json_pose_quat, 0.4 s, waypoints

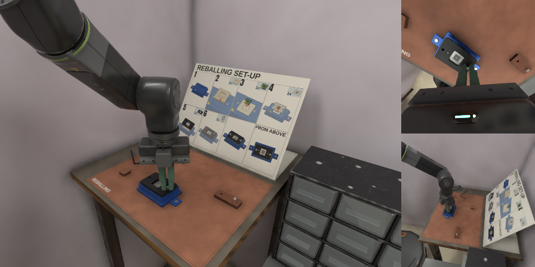R 459 305 44, -1 -1 -100, 87 -49 0, 6. Base. Camera 276 -117 402, 50 75 -44, 83 -55 0
{"arm": {"position": [0.459, 0.305, 0.044], "rotation": [0.002, 0.864, 0.504, -0.004], "gripper": 0.006}, "base": [0.000, 0.000, 0.000]}

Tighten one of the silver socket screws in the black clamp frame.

{"arm": {"rotation": [0.002, 0.890, 0.455, 0.001], "gripper": 0.020}}
